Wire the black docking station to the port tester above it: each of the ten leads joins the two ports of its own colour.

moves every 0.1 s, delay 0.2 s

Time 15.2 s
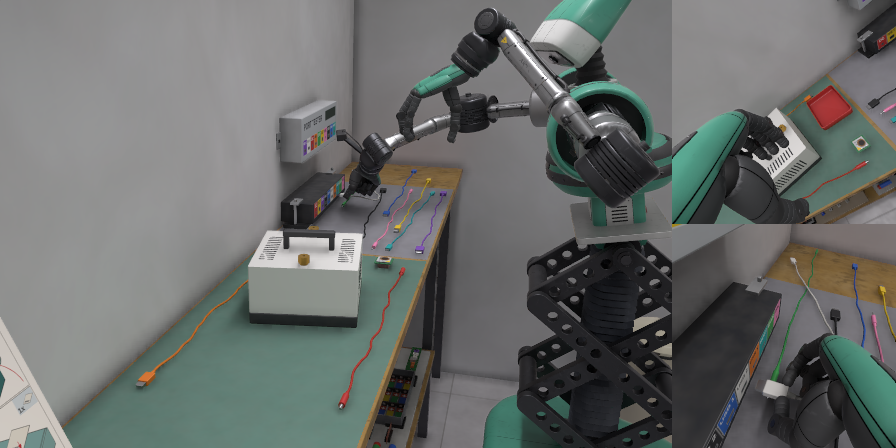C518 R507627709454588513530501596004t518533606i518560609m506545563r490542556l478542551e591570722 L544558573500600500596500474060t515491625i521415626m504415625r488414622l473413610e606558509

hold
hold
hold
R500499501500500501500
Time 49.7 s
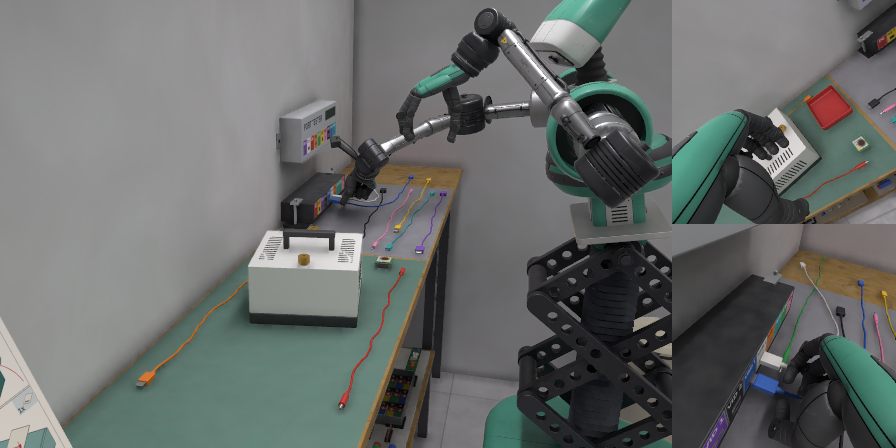C518 R505628699457589516525495597009t516530606i518564608m506544569r490541562l478540556e587569714 L543558573500600500596500474060t515491625i521415626m504415625r488414622l473413610e606558509

Rt501503500i500497499l500500502
R501501502t500505500i500494500
R501503504t500505500
Rt500503500i500495500
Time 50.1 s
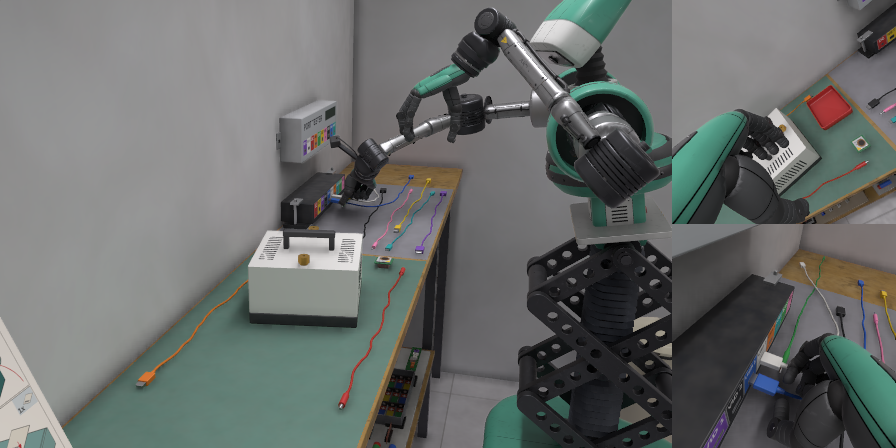C518 R505628699457589516525495597006t517532606i518562608m506543574r490540565l478539559e587569714 L544558573500600500596500473060t515491625i521415626m504415625r488414622l473413610e606558509

hold
Rt500501500
Rt500501500
R499498501t500502500
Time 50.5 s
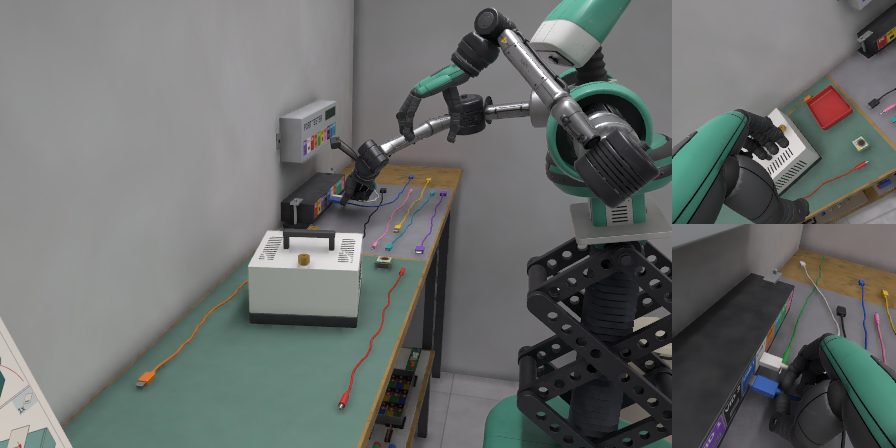C518 R505629700457589516525495597000t517536607i518557608m506543574r490540566l478539560e587569714 L544558573500600500596500474060t515491625i521415626m504415625r488414622l473413610e606558509

R498497501t501501498i501496498l501500499
R496497501500501500500t501500500i500499500l501500500
R495498501500503500500t501501499i501498499
R493499502500503501500t501499501i500501501
R492500502500503501500t501501499i500498499m500500499l500500499
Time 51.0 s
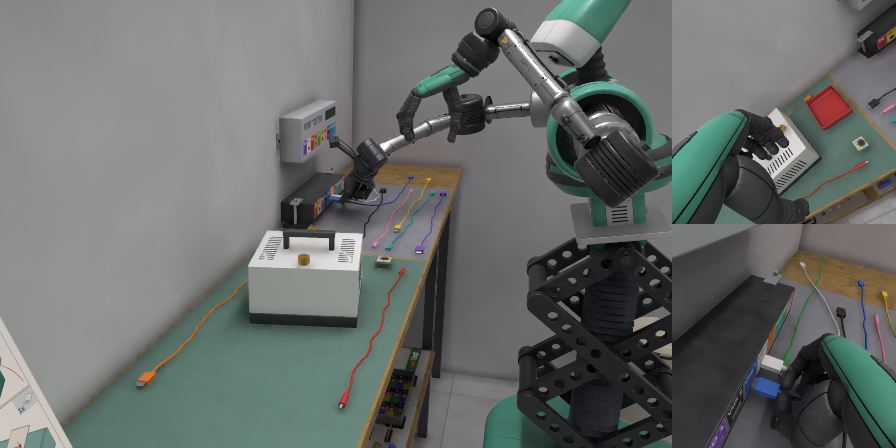C518 R504628701458589516527495596000t517538605i519555607m506543574r490540566l479539560e586569713 L544558573500600500596500473060t515491625i521415626m504415625r488414622l473413610e606558509

R491501503500503500500t501503499i500496499m500500497r500500497l500500497
R490502503500503500500t501505498i501494498l501500497
Rm500500497
R491502502t502506498i501493498m500500497r500500497l501501497
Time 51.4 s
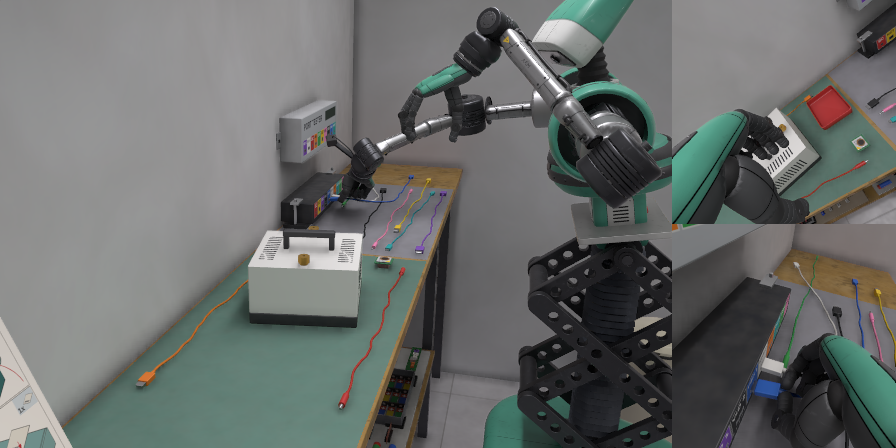C518 R504627701458589518531495595000t516538605i519555606m506543571r490540563l479539557e586569710 L544558573500600500596500473060t515491625i521415626m504415625r488414622l473413610e606558509

Rt502505498i501494498m500500497
Rm500500497r500500497
Rt502504498i501495498m500500497r500501497l500500498
R494500502t501503499i501496499r500500498
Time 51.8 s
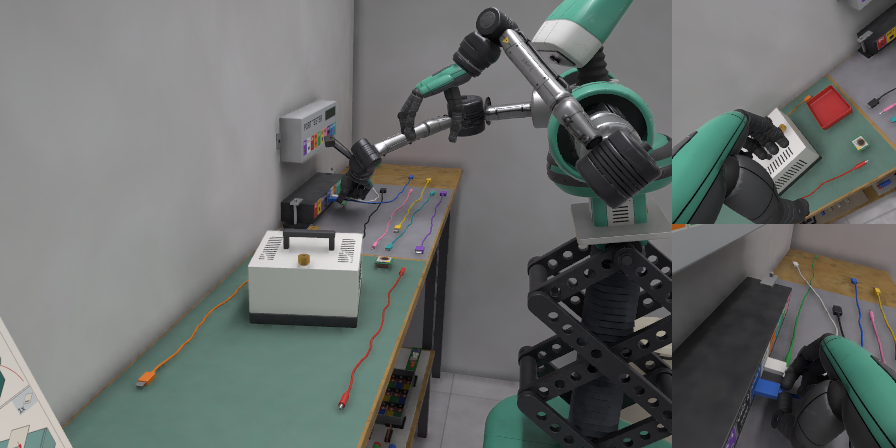C518 R503628701458589519532495595000t517538605i519555607m506544567r490540560l479540554e585570710 L544558573500600500596500474060t515491625i521415626m504415625r488414622l473413610e606558509

R497500501t500501500i500499500m500500501r500500501l501500500
R500500500t500499500i500501500l500500501
R500500500t500498500
Rt500497500i500502500
Rt500496500i499503500
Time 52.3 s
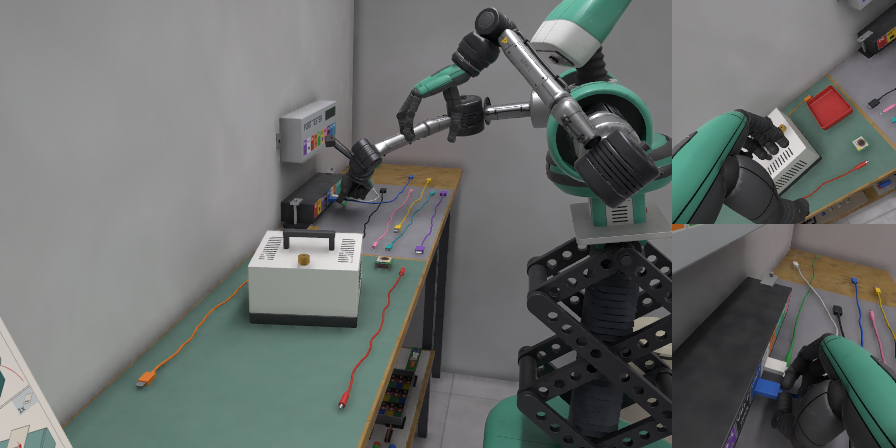C518 R503628701458589519531495595000t517538605i519555606m506543568r490540560l478540554e585569710 L543558573500600500596500474060t515491625i521415626m504415625r488414622l473413610e606558509

R500499500t500493502i499508501m500500501r500500501l501500501
R500496500t501491502i499509501m500500502r500500502l500500502
R501493499t501491502m500499503r500501503
R505489499498500500500t501497500m500500505r500501503l500500502
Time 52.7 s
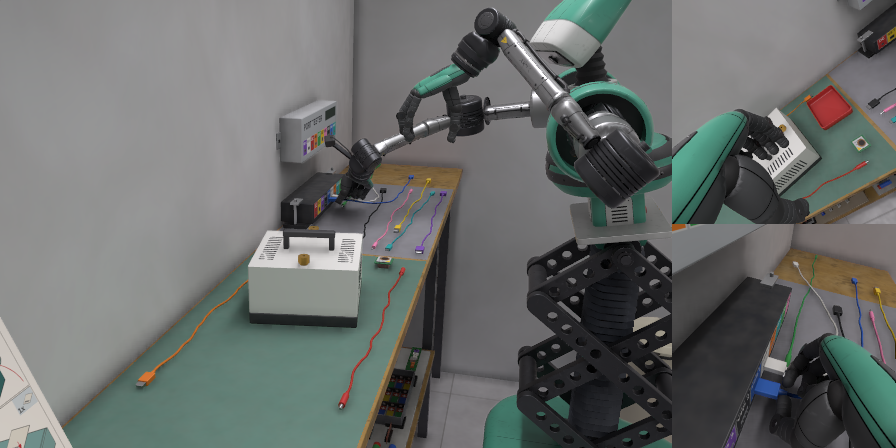C518 R503627701458589519531495595007t517531606i518562607m506543569r490540561l479540555e585569710 L544558573500600500596500474060t515491625i521415626m504415625r488414622l473413610e606558509

R508487498497500501500r500500502
R508488499497500501500t500502499r500500502l500500502
R507492499497500501500t500501500r500500502
R504496499m500500501r500500502
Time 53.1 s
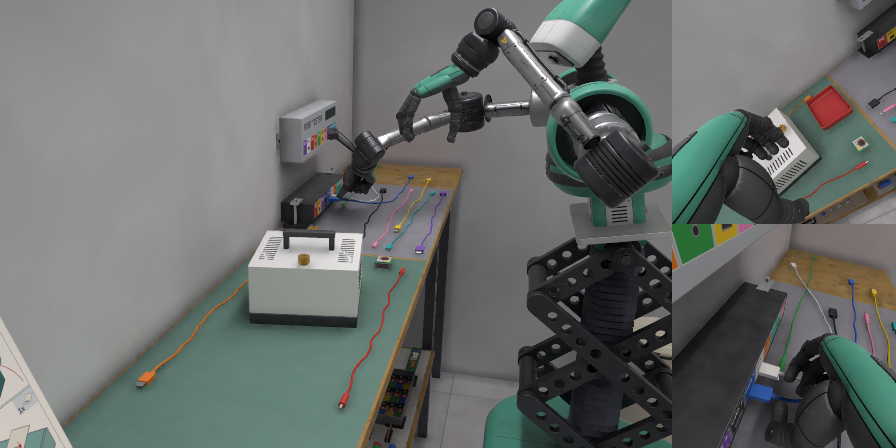C518 R505623700457589516531498595011t518528606i518566608m506543573r490540564l478540557e587567714 L544558573500600500596500473060t515491625i521415626m504415625r488414622l473413610e606558509

Rl501500501
hold
hold
R505496499t500501500l500499501
R510492496500499500500t500505498i500495498m500500499r500500499l500499500
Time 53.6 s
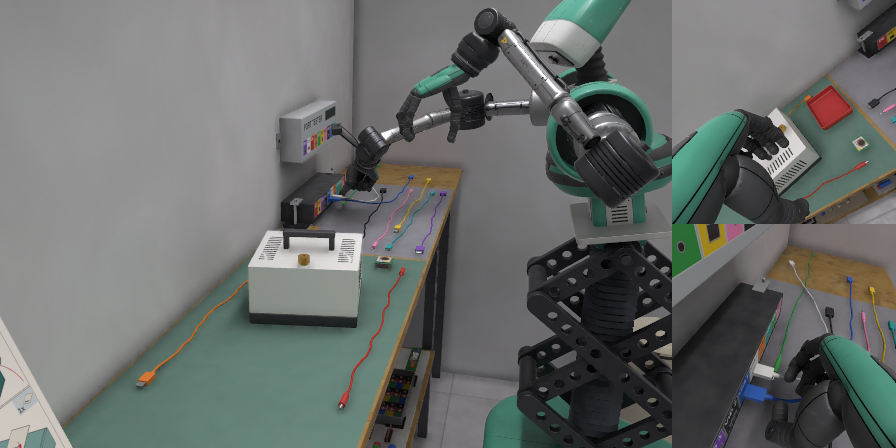C518 R506622700456589514531500595011t517528607i518566608m506543574r490540566l479540559e587567716 L544558573500600500596500474060t515491625i521415626m504415625r488414622l473413610e606558509

R515488489500494500500t500502500i500498500m500501500r500500499l500499500e505487512
R517489482500488499500t500503499i500497499e506484514
R514492478500484499500t501509497i501492497m500500497r500500498l500501498
R509497476500482499500t500499500i500500501m500500501r500500501l500500501
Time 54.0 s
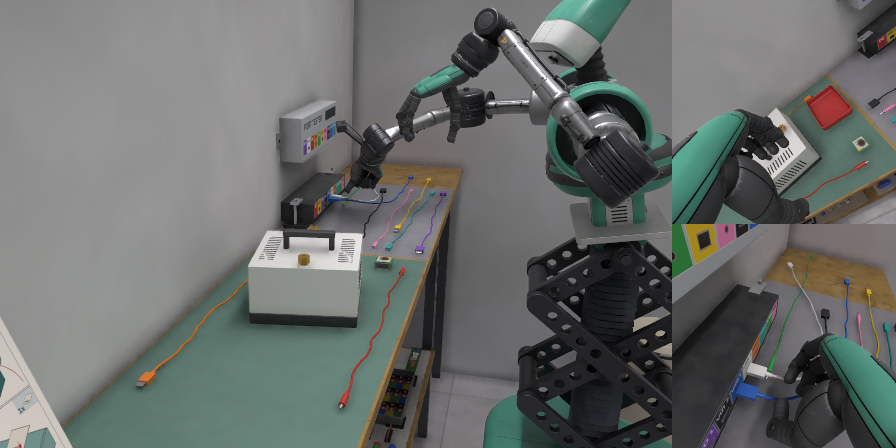C518 R511618697455589512526500597007t518531606i518563607m506544574r490540566l479539559e589562720 L543558573500600500596500473060t515491625i521415626m504415625r488414622l473413610e606558509

R505499476500481500500t501504498i501495498m500500499r500500499l500500499
R504500477500480500500t499495502i499504502m500500502r500500501l500500501
R504500477500480500500
R504500477500481500500i499503502
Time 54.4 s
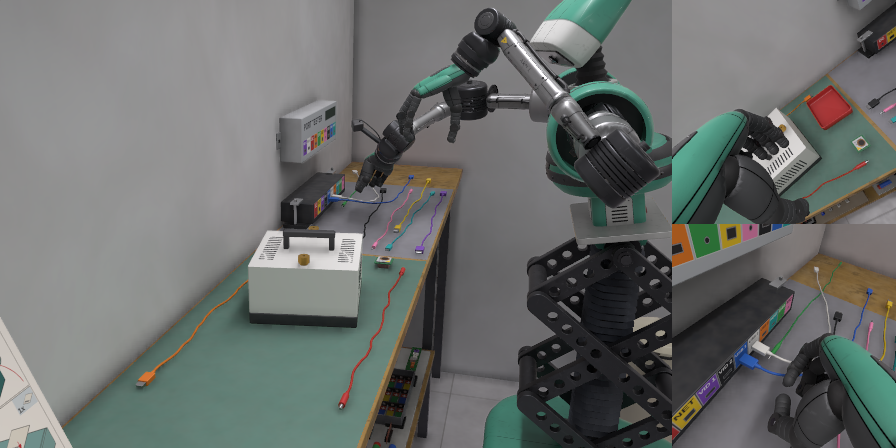C518 R514617686454589500500500600002t518535605i519559606m506544573r490540565l478539559e591560723 L544558573500600500596500474060t515491625i521415626m504415625r488414622l473413610e606558509

R503501477499481500500t500499501
R503501477499481500500
R504501477500481500500
R504502476500481500500
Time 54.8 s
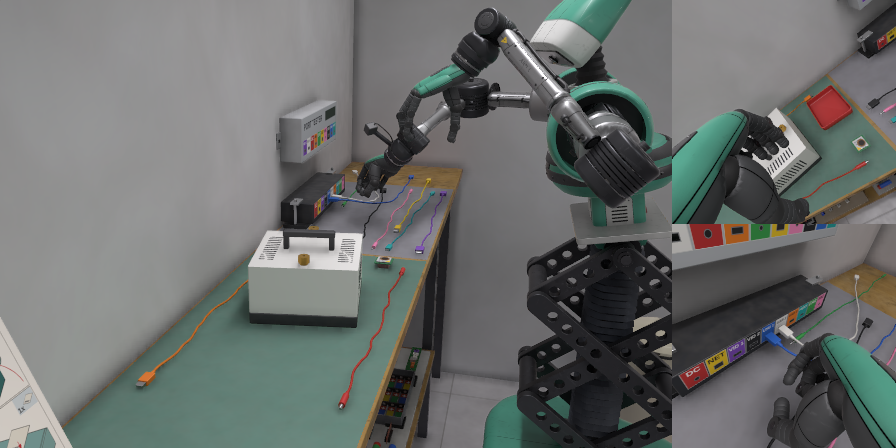C518 R515617676456589487472500596006t517532606i518562608m507544574r490540566l478539559e592559726 L544558573500600500596500474060t515491625i521415626m504415625r488414622l473413610e606558509

R503502477500481500500
R503502477500481500500
R504502477500481500500
R504503477500481500500
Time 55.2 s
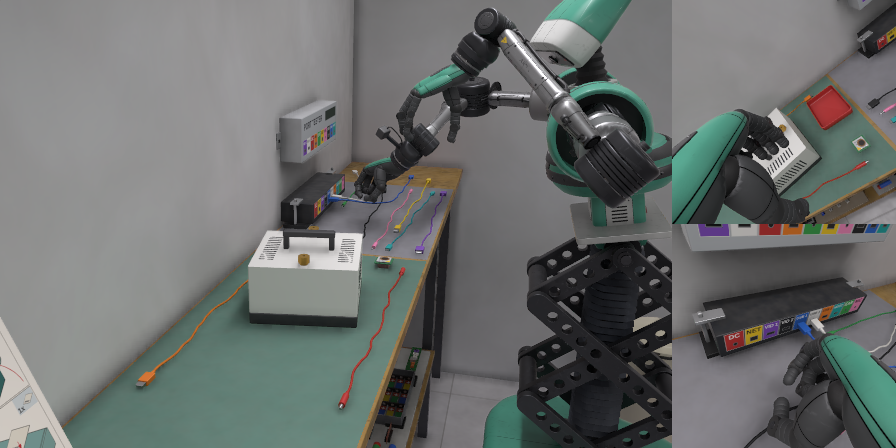C518 R517618666461589476447500585006t518532607i518562608m507544574r490540566l478539559e593559727 L544558573500600500596500473060t515491625i521415626m504415625r488414622l473413610e606558509

R503503477499480500500
R503504477499481500500
R503504477500481500500
R504504476500481500500
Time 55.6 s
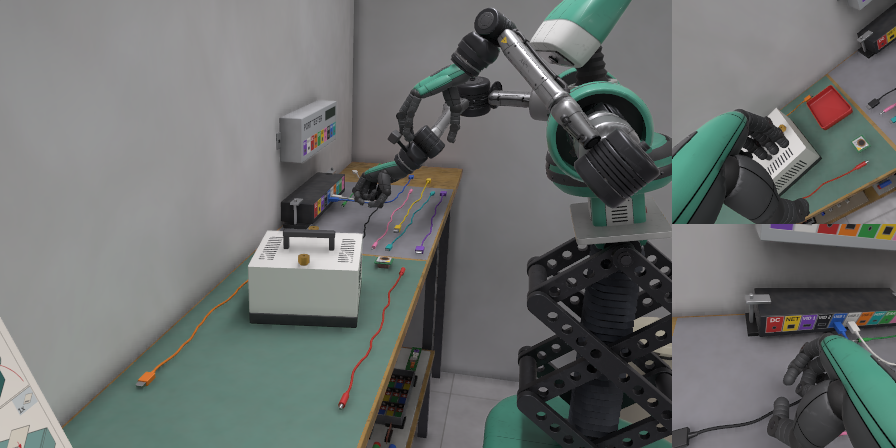C518 R518619656470589466425500566006t518532607i518562608m507544574r490540566l478539559e593559728 L544558573500600500596500473060t515491625i521415626m504415625r488414622l473413610e606558509

R503504476500481500500
R503505477499481500500
R501509479499482500500
R499515481500484500500
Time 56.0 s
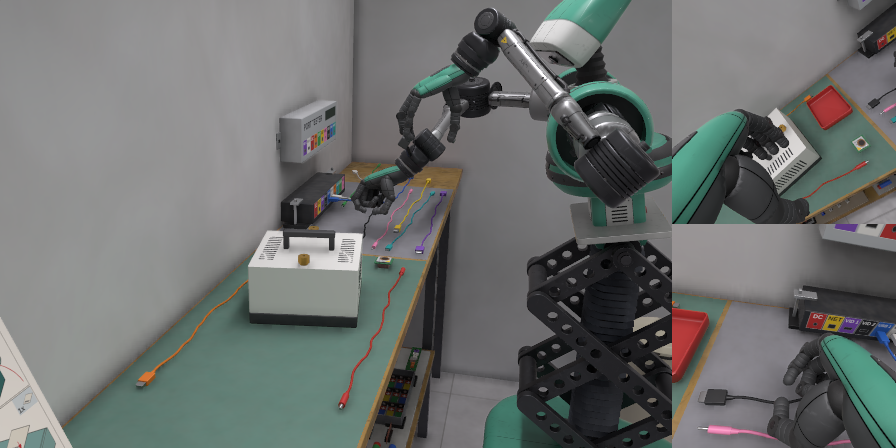C518 R520621645480589459410500543006t518532607i518562608m507544574r490540566l478539559e593560727 L544558573500600500596500474060t515491625i521415626m504415625r488414622l473413610e606558509

R497517488500489500500
R496514496
R497508500
hold
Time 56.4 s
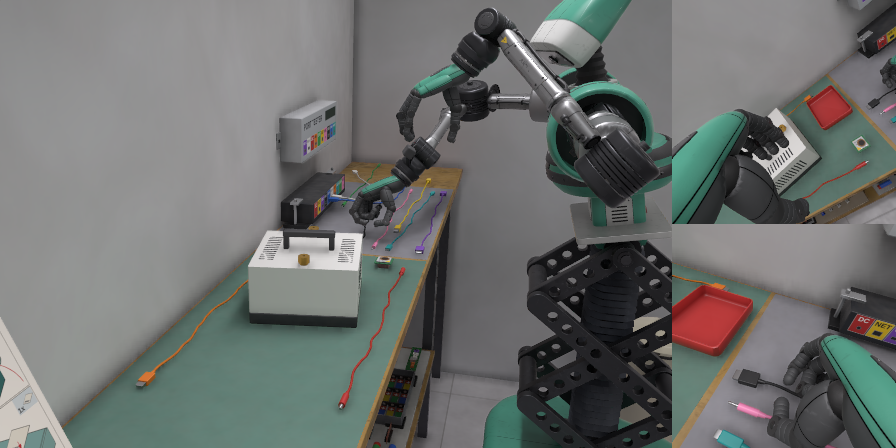C518 R519627639489589456403500525006t518532607i518562608m507544574r490540566l478539559e591563724 L544558573500600500596500474060t515491625i521415626m504415625r488414622l473413610e606558509

hold
hold
R498501501503500499500
R495503502507500498500
R492505503512499497500
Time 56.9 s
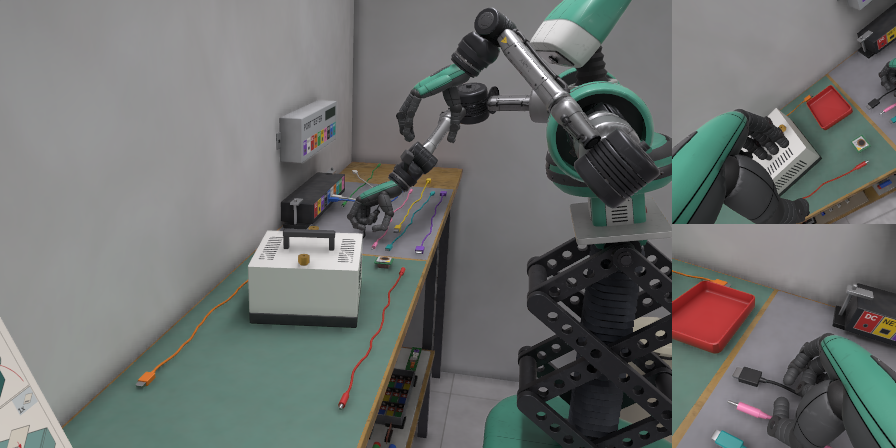C518 R519629639489589456403500525006t518532607i518562608m507544574r490540566l478539559e591563724 L544558573500600500596500473060t515491625i521415626m504415625r488414622l473413610e606558509

R490507504516499497500
R491509502514500497500e489491477
R494510501509500498500
R497510501504500499500
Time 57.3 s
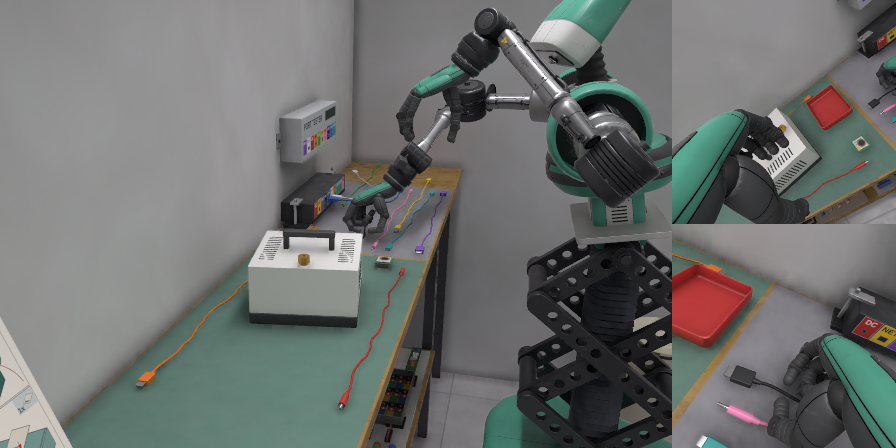C518 R516631640493596473403500524006t518532607i518562608m507544574r490540566l478539559e587559716 L544558573500600499596500474060t515491625i521415626m504415625r488414622l473413610e606558509

R499509502
hold
R501502500
hold
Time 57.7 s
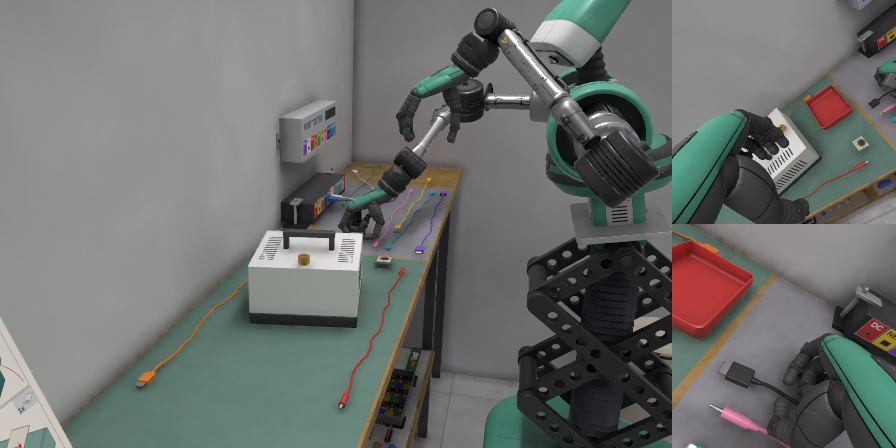C518 R515636641495597478403500524006t518532606i518562608m507544574r490540566l478539559e586560713 L544558573500600499596500473060t515491625i521415626m504415625r488414622l473413610e606558509

hold
Rt500502500i500497500
R500501500t500505500i501495500
hold
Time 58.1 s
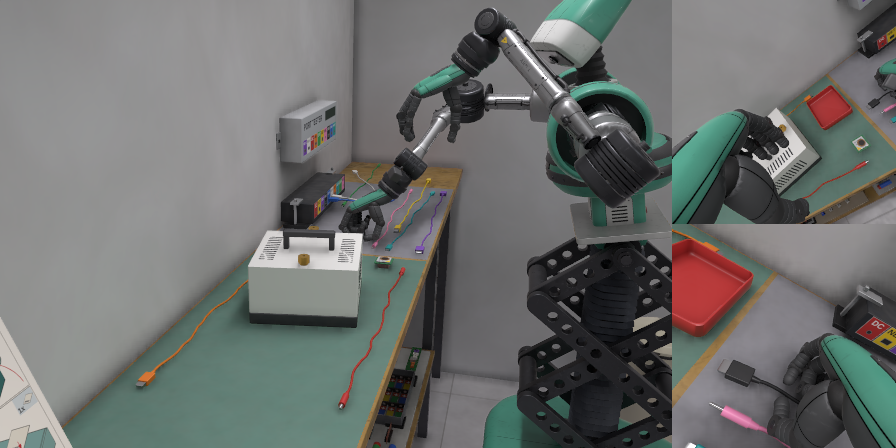C518 R515636641495597478403500524005t518532606i518562608m507544574r490540566l478539559e586560713 L544558573500600500596500473060t515491625i521415626m504415625r488414622l473413610e606558509

Ri501495500
Ri500495500
hold
Ri500496500
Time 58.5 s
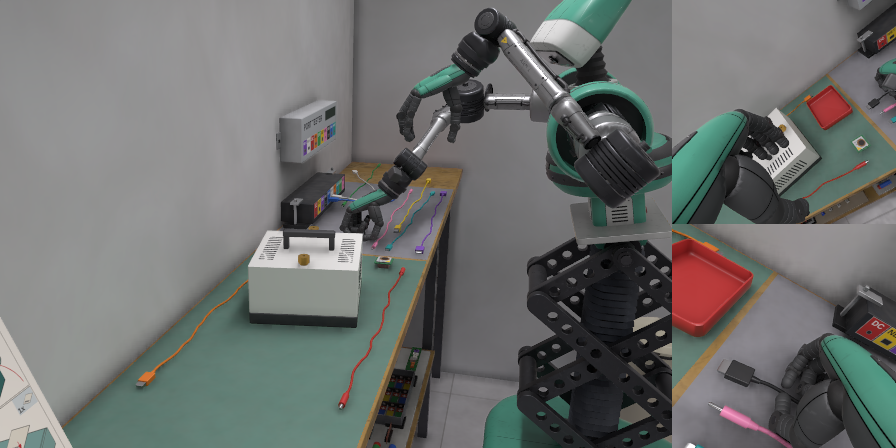C518 R515636641495597478403500524000t518537606i519557608m507544574r490540566l478539559e586560713 L544558573500600500596500474060t515491625i521415626m504415625r488414622l473413610e606558509

Rt500502501i501496500
Ri501496500
Rt500504500i501496499
Rt500504500i501495499
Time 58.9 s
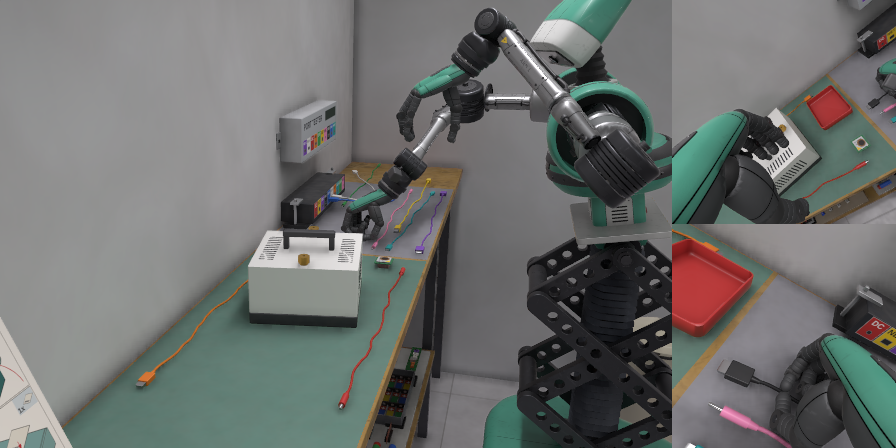C518 R515636641495597478403500524000t518538606i519553608m507544574r490540566l478539559e586560713 L544558573500600500596500474060t515491625i521415626m504415625r488414622l473413610e606558509

Rt500501499i500498499
Rt500504498i500496497m500500498r500500499l501500499
Rt500505497i500494496m500500497r500500497l501500497
hold
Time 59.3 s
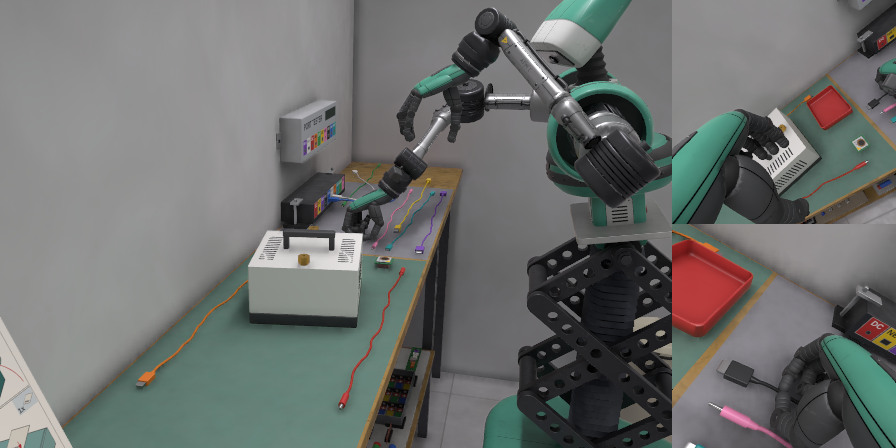C518 R515635641494597478403500524000t518538607i520552609m506544574r490540566l478539559e586560714 L544558573500600500596500473060t515491625i521415626m504415625r488414622l473413610e606558509

Rm500500497r500500497
Rm500500497r500500497l501501498
Rm500500497l501501498
Rm500500497r500500497l500501498
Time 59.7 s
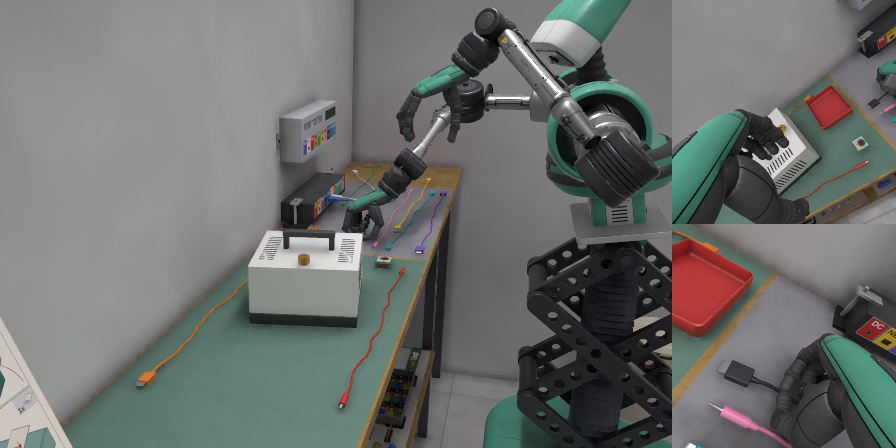C518 R515636641495597478403500524000t518538606i519552608m507544571r490540562l479539556e586560713 L544558573500600500596500474060t515491625i521415626m504415625r488414622l473413610e606558509

Rm500500497r500500497l500500498
Rm500500497l500500498
Rm500500497r500501497l500500498
R500500500m500500497l500501498
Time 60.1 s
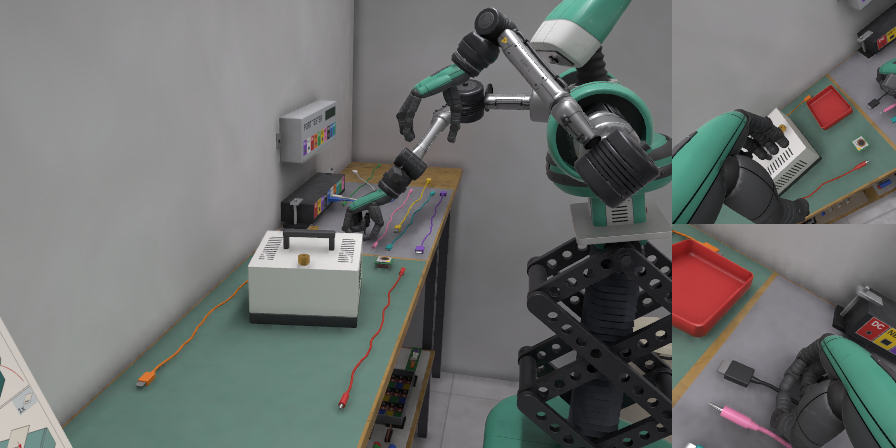C518 R515636641495597478403500524000t518538606i519552608m507544566r490540559l479540553e586560713 L544558573500600500596500473060t515491625i521415626m504415625r488414622l473413610e606558509

R500495500
R500488500m500501498r499501499
R497480500500501500500i501495497r499502499
R494477500500502500500t500503499i501497498m500501501r499501500l500500501
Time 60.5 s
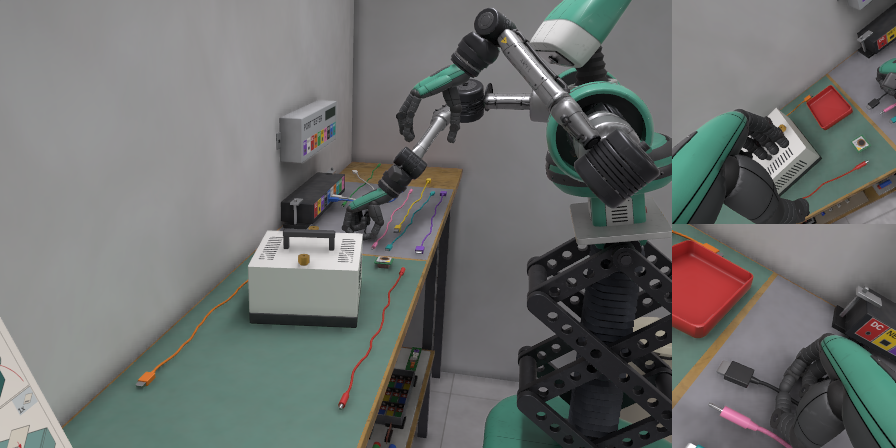C518 R515634641495597478403500524000t518538606i519552608m507544563r490541557l479541551e586559714 L543558573500600500596500473060t515491625i521415626m504415625r488414622l473413610e606558509

R487485500500504500500m500500503r500500502l500500502
R483498501500505500500m500499504r500499503l500499502
R487511503500504500500l501499502
R495517505r500500502
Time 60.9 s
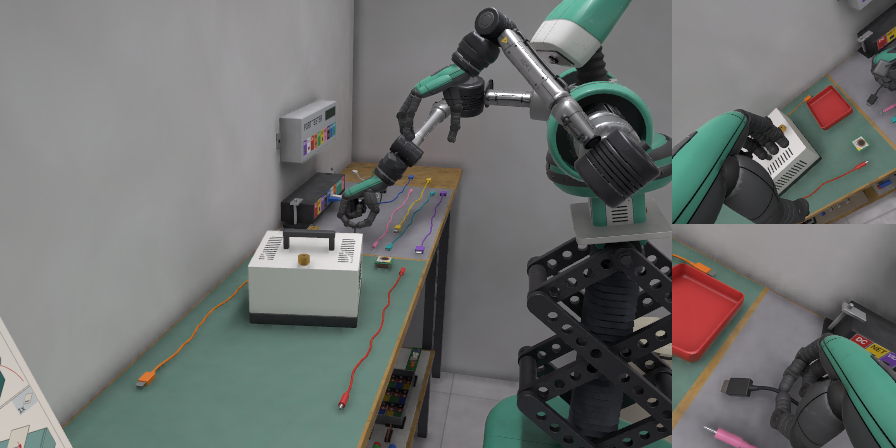C518 R510628641494597478404500529000t518538607i519552609m507544565r490542558l478541553e585557711 L544558573500600500596500474060t515491625i521415626m504415625r488414622l473413610e606558509

R500517505m500500501
R501512505l500500501
R501507502
hold
